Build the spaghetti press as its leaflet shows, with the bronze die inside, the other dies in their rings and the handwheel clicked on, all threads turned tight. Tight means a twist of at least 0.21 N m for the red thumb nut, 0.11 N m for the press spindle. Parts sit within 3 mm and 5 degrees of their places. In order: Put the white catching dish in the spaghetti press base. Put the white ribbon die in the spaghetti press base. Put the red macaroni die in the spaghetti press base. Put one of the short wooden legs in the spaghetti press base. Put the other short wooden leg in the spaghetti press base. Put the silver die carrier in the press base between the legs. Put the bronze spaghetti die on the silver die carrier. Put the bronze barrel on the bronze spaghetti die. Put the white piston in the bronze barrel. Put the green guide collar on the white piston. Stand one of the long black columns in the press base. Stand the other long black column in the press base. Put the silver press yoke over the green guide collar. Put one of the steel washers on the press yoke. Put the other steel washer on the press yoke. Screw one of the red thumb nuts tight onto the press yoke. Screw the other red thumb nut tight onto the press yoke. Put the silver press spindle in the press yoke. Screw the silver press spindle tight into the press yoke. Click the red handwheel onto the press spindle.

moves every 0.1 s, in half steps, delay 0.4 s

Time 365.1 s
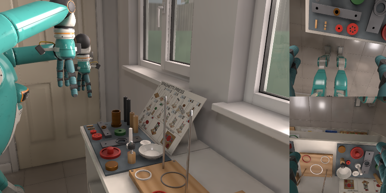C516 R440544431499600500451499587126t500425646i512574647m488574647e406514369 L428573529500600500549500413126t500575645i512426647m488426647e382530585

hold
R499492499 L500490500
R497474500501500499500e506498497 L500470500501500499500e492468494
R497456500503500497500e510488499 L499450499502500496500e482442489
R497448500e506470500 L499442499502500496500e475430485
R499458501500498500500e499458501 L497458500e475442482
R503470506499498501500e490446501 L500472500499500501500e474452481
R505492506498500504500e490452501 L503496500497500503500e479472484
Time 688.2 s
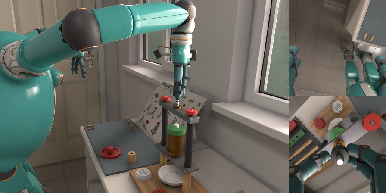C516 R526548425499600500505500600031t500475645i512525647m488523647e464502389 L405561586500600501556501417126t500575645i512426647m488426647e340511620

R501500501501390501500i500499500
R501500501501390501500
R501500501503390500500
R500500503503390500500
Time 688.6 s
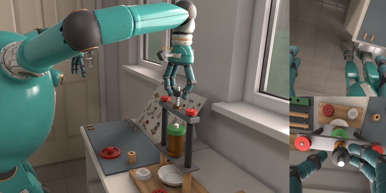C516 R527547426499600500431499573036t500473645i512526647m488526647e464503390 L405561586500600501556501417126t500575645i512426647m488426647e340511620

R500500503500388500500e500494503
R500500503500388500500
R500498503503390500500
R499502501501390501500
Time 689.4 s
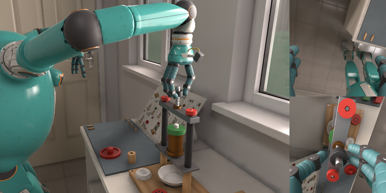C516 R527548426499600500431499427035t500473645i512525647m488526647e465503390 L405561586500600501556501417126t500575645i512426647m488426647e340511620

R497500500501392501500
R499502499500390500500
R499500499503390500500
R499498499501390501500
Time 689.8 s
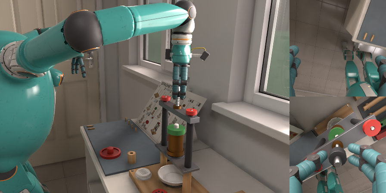C516 R526547427499600500505500400035t500473645i512525647m488526647e464503390 L405561586500600501556501417126t500575645i512426647m488426647e340511620

R499500499501390501500
R499500499501390501500e499494501
R500500497501390501500
R501500499503390500500
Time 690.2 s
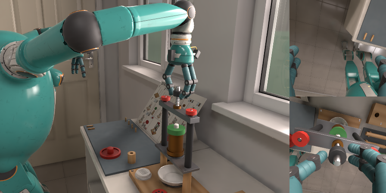C516 R526547426499600500582501443035t500473645i512525647m488526647e464503389 L405561586500600501556501417126t500575645i512426647m488426647e340511620

R500502497503398500500
R500500497500434500500
hold
R501500501500496500500
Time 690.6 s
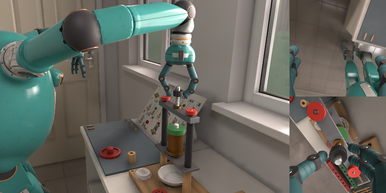C516 R526548426499600500598501519035t500473645i512525647m488526647e464503389 L405561586500600501556501417126t500575645i512426647m488426647e340511620

hold
R500500500
Rt500504500i500496500m500496500
Rt500505500i500495500m500495500
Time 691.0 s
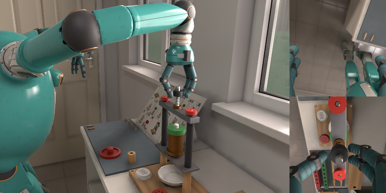C516 R526548426499600500592501539035t500473645i512525647m488526647e464503389 L405561586500600501556501417126t500575645i512426647m488426647e340511620

Ri500495500m500495500
Rt500505500i500495500m500495500
Rt500505500i500499500m500495500
Rt500500501m500495500
Rt500499500m500495500
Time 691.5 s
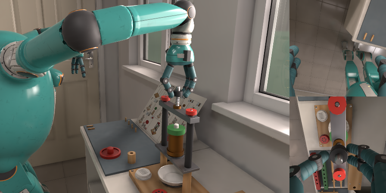C516 R526548426499600500592501538027t500478645i512522647m488522647e464503389 L405561586500600501556501417126t500575645i512426647m488426647e340511620

Rt500505498i500494498m500497499
Rt500515494i500488496m500491496
Rt500517494i500487496m500489496
R500500500500508500500t500516494m500490496
R499500501500546500500i500487496m500490496
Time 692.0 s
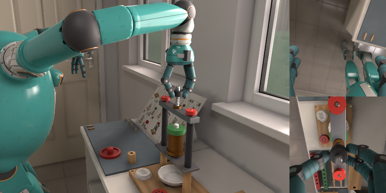C516 R526548426499600500592501538023t500480646i512521647m488517647e464503389 L405561586500600501556501417126t500575645i512426647m488426647e340511620

R500500503499588499500t500516494i500486496m500489496
R500500503499608499500
R501500501499612499500t500518493m500488496
R503502503499612499500t500520491i500484494m500487495
R503502503499612499500t500521490i500483494m500486494
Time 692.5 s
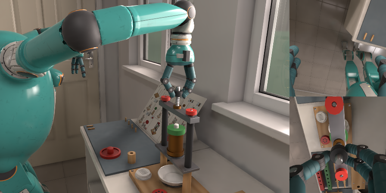C516 R526548426499600500599501517020t500481645i512520646m488516646e464503389 L405561586500600501556501417126t500575645i512426647m488426647e340511620

R506502503499612499500
R507500502499612499500
R508500500499612499500t500521491i500484494m500487495
R507502499499614499500
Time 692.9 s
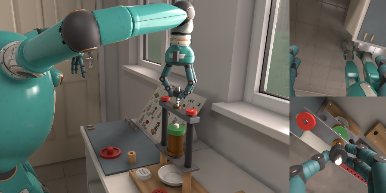C516 R525548426499600500579501439020t500481645i512520646m488516646e464503389 L405561586500600501556500417126t500575645i512426647m488426647e340511620

R509502497499614499500e500494503
R510500496499612499500
R509500495497612497500
R509502495496614498500
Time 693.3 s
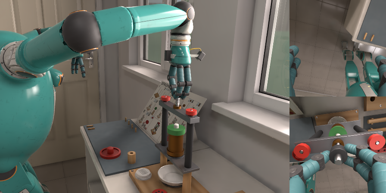C516 R525548427498600500509500400020t500481645i512519646m488516646e464504389 L405561586500600501556500417126t500575645i512426647m488426647e340511620

R509502492497614500500
R507502490497614500500
R506502489496614498500
R503502489496614498500
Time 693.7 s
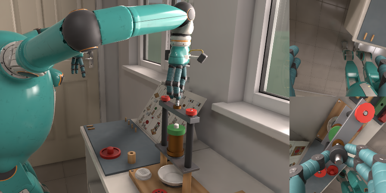C516 R526549427499600500433499426020t500481645i512520646m488516646e464503390 L405561586500600501556500417126t500575645i512426647m488426647e340511620

R503502489497614500500
R500502489497614500500
R499502490497612500500
R498502489497612500500
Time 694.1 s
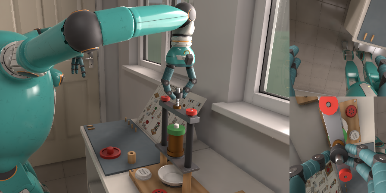C516 R526549427499600500400499500020t500482645i512520647m488516646e465503390 L405561586500600501556500417126t500575645i512426647m488426647e340511620

R496502490497614500500
R495502491497614500500
R495502494497614500500
R495502494497612500500e496494498
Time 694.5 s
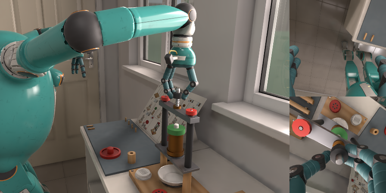C516 R527549427499600500432499574020t500482645i512521647m488516646e464503390 L406561586500600501556500417126t500575645i512426647m488426647e340511620

R494502497497612500500e497492500
R494502497499604501500
R496500498500566500500
R496500498500526500500
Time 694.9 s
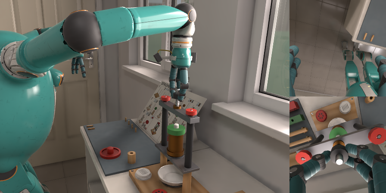C516 R527550426499600500509500600020t500482645i512521647m488517646e464503389 L406561586500600501556501417126t500575645i512426647m488426647e340511620

R497500500
hold
Rt500515494i500486496m500489496
R497500500499498501500t500505498i500495499m500496499
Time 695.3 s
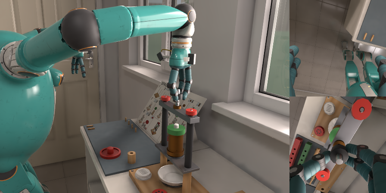C516 R526550426500600500565500576020t500482645i512521647m488517646e463502389 L405561586500600501556501417126t500575645i512426647m488426647e340511620

R497500500499494501500t500499500i500501500m500501500
R497498500499484501500t500498500i500502500m500502500
R497500500500470500500t500497500i500503500m500503500
R500500500501438501500t500496500i500503500m500504500
R500500500501406501500t500495500i500504499m500507499
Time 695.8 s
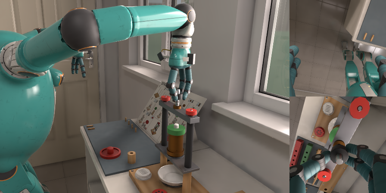C516 R526550426499600500564501577022t500481645i512522647m488518647e463502389 L405561586500600501556501417126t500575645i512426647m488426647e340511620

R500500500501392501500t500496500
R503500500500390500500t500497500i500500499m500504500
R503500500500390500500i500499500m500501500
R501500501501392501500
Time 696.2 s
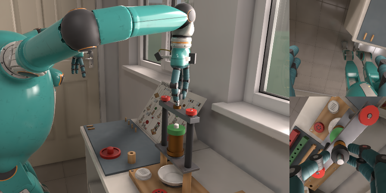C516 R526550426499600500526500597031t500477645i512526647m488523647e464503389 L405561586500600501556501417126t500575645i512426647m488426647e340511620

R501498501501392501500m500499500
R501500501503390500500
R501502501503390500500
R501500501501390501500
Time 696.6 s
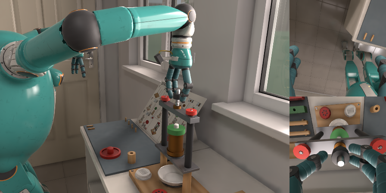C516 R526550426499600499448500585035t500474645i512526646m488526646e464503389 L405561586500600501556501417126t500575645i512426647m488426647e340511620

R501500501500390500500e501494504
R500500503501392501500
R499498501503392500500
R499500501501390501500
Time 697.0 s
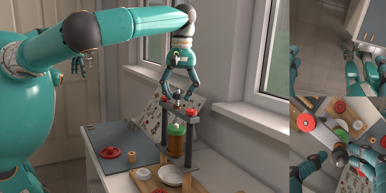C516 R527550426499600500401499510035t500474645i512526646m488525646e464504390 L405561586500600501556501417126t500575645i512426647m488426647e340511620

R499500501501390501500
R499500501503392500500
R499500501503392500500
R499500501501390499500
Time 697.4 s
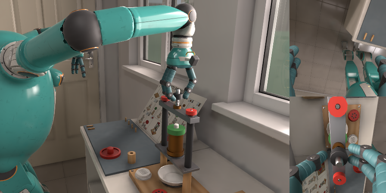C516 R526550426499600500418499443035t500474645i512526646m488525646e464503390 L405561586500600501556501417126t500575645i512426647m488426647e340511620

R499500499500390500500
R499500499501390501500
R497500500501390501500
R497500500501390501500
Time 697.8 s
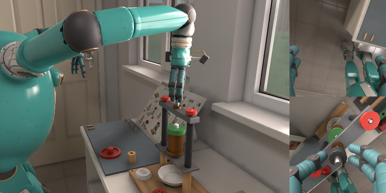C516 R526550427499600500484500401035t500474645i512526646m488525646e464503389 L405561586500600501556501417126t500575645i512426647m488426647e340511620

R499500499503390500500
R499500499503390500500
R500500497501390501500
R500500497501390501500e499494501
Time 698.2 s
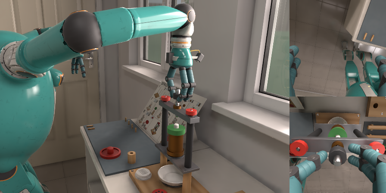C516 R526550426499600499561500421035t500474645i512526646m488525646e464504389 L405561586500600501556501417126t500575645i512426647m488426647e340511620

R500500497501390501500
R500498500501398499500
R500502500500436500500
R500500500500476500500
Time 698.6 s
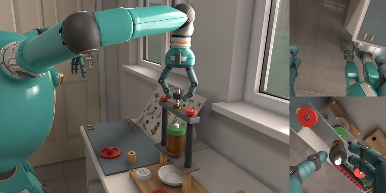C516 R526550426499600500600501500035t500474645i512526646m488525646e464503389 L405561586500600501556501417126t500575645i512426647m488426647e340511620

hold
hold
Rt500504500i500496500m500497500
Rm500496500
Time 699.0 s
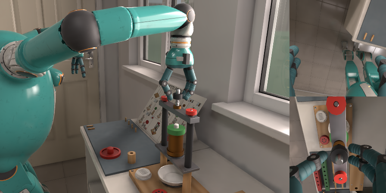C516 R526550426499600500593501538035t500474645i512526646m488525646e464503389 L405561586500600501556501417126t500575645i512426647m488426647e340511620

Rt500504500i500496500
Rt500504500i500496500m500496500
Rt500504500i500495500m500496500
Rt500504500i500501500
Rt500499500i500501500m500496500
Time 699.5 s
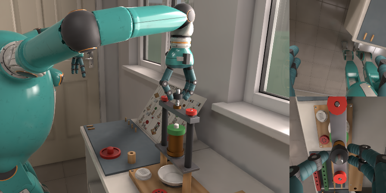C516 R526550426499600500593501538028t500477645i512523646m488522646e464503389 L405561586500600501556501417126t500575645i512426647m488426647e340511620

Rt500503499i500496499m500499500
Rt500511496i500489497m500493498
Rt500516494i500487496m500489496
R500500500500508500500
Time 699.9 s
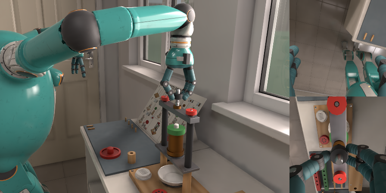C516 R526550426499600500593501538024t500480645i512522647m488519646e464503389 L405561586500600501556501417126t500575645i512426647m488426647e340511620

R500500500500546500500i500488496
R500502500499588499500
R501502501499608499500
R501502501499612499500t500515494i500487496m500489496
R503502500500612500500t500518493i500486496m500488496
R503502500499612499500t500520492i500485495m500486495
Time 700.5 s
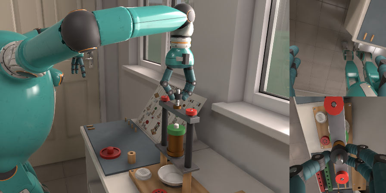C516 R525550426499600500600501506021t500481645i512520646m488518646e463503389 L405561586500600501556501417126t500575645i512426647m488426647e340511620

R506502500497612500500t500521491i500484495
R506502500497612500500
R506502497499614499500
R506502497499612499500
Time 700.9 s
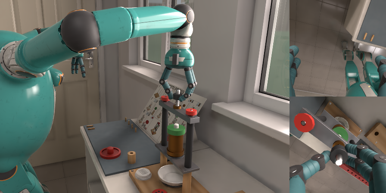C516 R525550427499600500579501438021t500481645i512520646m488517646e464503389 L405561586500600501556500417126t500575645i512426647m488426647e340511620

R506502497499612499500
R507502496497614500500
R506502495497614500500e501494504
R506502495496612498500
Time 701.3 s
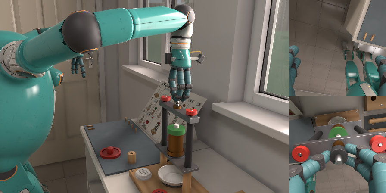C516 R526551427499600500498500400020t500481645i512520646m488517646e464504389 L405561586500600501556500417126t500575645i512426647m488426647e340511620

R505502493496612498500
R503502492497614500500
R503502492497614500500
R502502490497612500500
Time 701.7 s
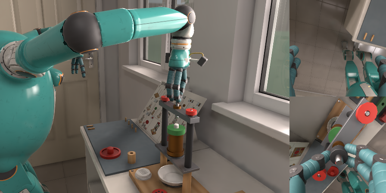C516 R526551427499600500432499426020t500481645i512520647m488517646e464503390 L405561586500600501556500417126t500575645i512426647m488426647e340511620

R502502490497612500500
R500502492497614500500
R497502491497614500500
R497502491497614500500
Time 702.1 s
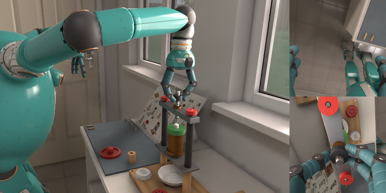C516 R527551427499600500400499500020t500482645i512520647m488518646e464503390 L405561586500600501556500417126t500575645i512426647m488426647e340511620

R496502493497612500500
R496502493497612500500
R496502496497612500500
R496502496497614500500
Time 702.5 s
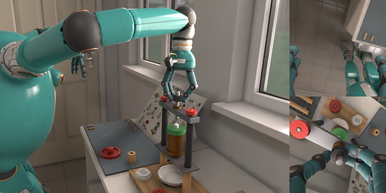C516 R527552426499600500441500580020t500482645i512520647m488518646e464503389 L405561586500600501556501417126t500575645i512426647m488426647e340511620

R494502497499614499500
R496502498500606500500
R499502499499566501500
R499502499499524501500
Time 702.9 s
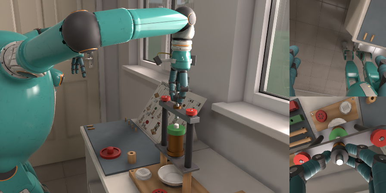C516 R526552426499600500508501600020t500482645i512520647m488518646e464503389 L405561586500600501556501417126t500575645i512426647m488426647e340511620

hold
R499500499500500500500
Rt500515494i500487495m500488496
R499500499500498500500t500505498i500495499m500496499
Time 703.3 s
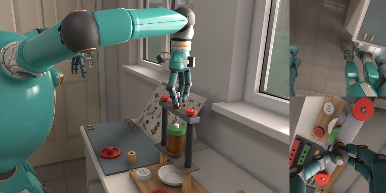C516 R526552426499600500564501577020t500482645i512520647m488518646e463503389 L405561586500600501556501417126t500575645i512426647m488426647e340511620

R499500499500494500500t500499500i500501500m500501500
R501500499499486501500t500498500i500502500m500502500
R501500499499472501500t500497500i500503500m500503500
R501500499500440500500t500496500i500503500m500504500e499494501
R501500499503408500500t500494500i500504500m500505500
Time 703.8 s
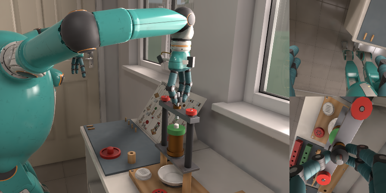C516 R526552426499600500563500578023t500481645i512522647m488519646e463503388 L405561586500600501556501417126t500575645i512426647m488426647e340511620

R501498501503394500500i500503499m500505500
R501502501501390501500i500500499m500502500
R501500501501390501500
R503500500500390500500
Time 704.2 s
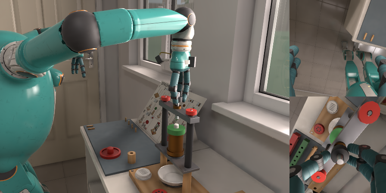C516 R526552425499600500535501594030t500477645i512525647m488523646e463503389 L405561586500600501556501417126t500575645i512426647m488426647e340511620

R503500500501392499500i500499500
R501500501503390500500
R501500501501390501500
R500500503501390501500
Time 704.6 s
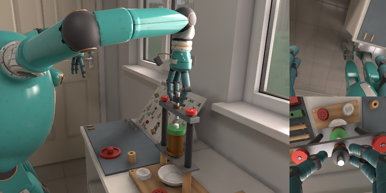C516 R526552426499600500456499590035t500474645i512527646m488526646e464503389 L405561586500600501556501417126t500575645i512426647m488426647e340511620

R500500503501390501500
R499500501503390500500e499494501
R499500501501392499500
R499498501501390499500
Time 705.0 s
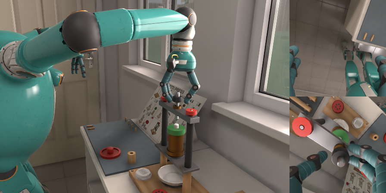C516 R527552426499600500405499530035t500474645i512526646m488526646e464504389 L405561586500600501556501417126t500575645i512426647m488426647e340511620

R500500500501390501500
R500502500501392501500
R499502501501392501500
R497500500503390500500
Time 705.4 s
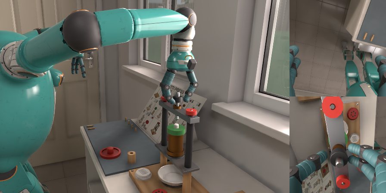C516 R527552426499600500418499443035t500474645i512526646m488526646e464503389 L405561586500600501556501417126t500575645i512426647m488426647e340511620

R497498500503390500500
R497500500501390499500
R499500501500390500500
R499500499501390501500
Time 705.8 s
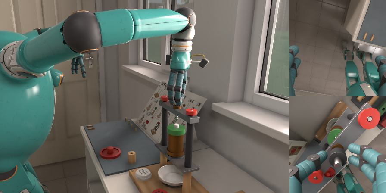C516 R526552426499600500485500401035t500474645i512526646m488526646e464504389 L405561586500600501556501417126t500575645i512426647m488426647e340511620

R499500499501390501500
R500500497501392501500
R500500497501392501500e499494501
R499500499503390500500
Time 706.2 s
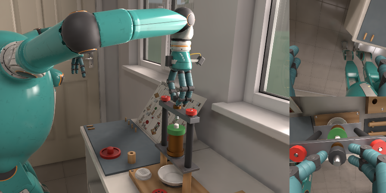C516 R526552426499600500553500415035t500474645i512526646m488526646e464504389 L405561586500600501556501417126t500575645i512426647m488426647e340511620

R499498499503390500500
R500502497501398501500
R501500499500436500500
R501500501500476500500
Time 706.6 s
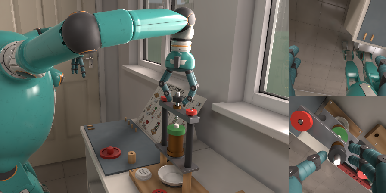C516 R526552426499600500598501479035t500474645i512526646m488526646e463503389 L405561586500600501556501417126t500575645i512426647m488426647e340511620

hold
R500500500
Rt500503500i500496500m500496500
Rt500504500m500495500
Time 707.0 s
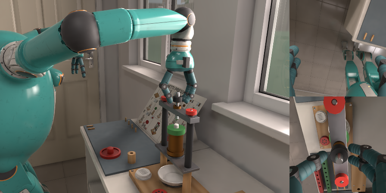C516 R526552426499600500593501537035t500474645i512526646m488526646e463503389 L405561586500600501556501417126t500575645i512426647m488426647e340511620

Rt500504500i500496500
Rt500504500i500496500m500495500
Rt500504500i500499500m500495500
Rt500504500i500501500m500495500
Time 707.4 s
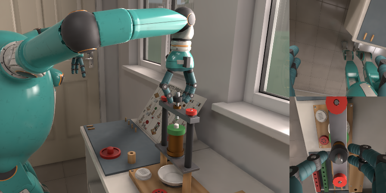C516 R526552426499600500593501538029t500477645i512523646m488522646e464503389 L405561586500600501556501417126t500575645i512426647m488426647e340511620

Rt500499500m500495500
Rt500503499i500496499m500497499
Rt500511496i500490497m500492497
Rt500512496m500492497
